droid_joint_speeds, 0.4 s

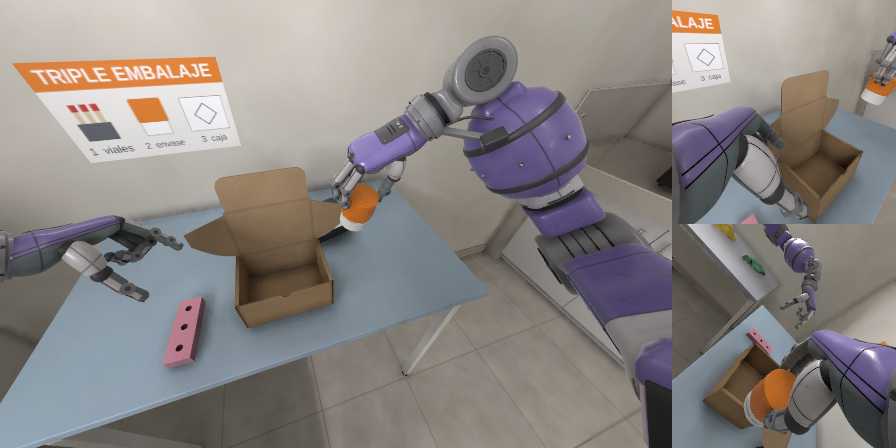R joints 71 49 -22 112 100 -91 -43, 437 -163 298, 24 12 -96, -3 99 12, 50, tips 16 14 125, 24 79 125, 7 80 126, -10 43 56. L joints 58 76 -36 118 106 -48 14, 431 184 242, -14 -56 -82, -91 40 -12, 50, tips 15 -2 126, 15 -91 127, 6 -44 73, -10 -40 65. Torso joints 482. Base. Camera 140 -24 529, 71 -22 -67, -29 -96 0

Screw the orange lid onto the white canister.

[0.03, -0.47, -0.31, -0.19, 0.03, -0.15, -0.96, 0.63, 0.000, 0.000, 0.000, 0.000, 0.000, 0.000, 0.000, 0.000, 0.000, 0.000, 0.000, 0.000, -0.02, -0.61, -0.28, -0.34, -0.02, 0.09, 0.11, 0.44, 0.000, 0.001, -0.003, 0.000, -0.003, -0.004, 0.000, 0.000, 0.003, 0.001, 0.000, 0.002, 0.001, 0.000, 0.000, 0.000]
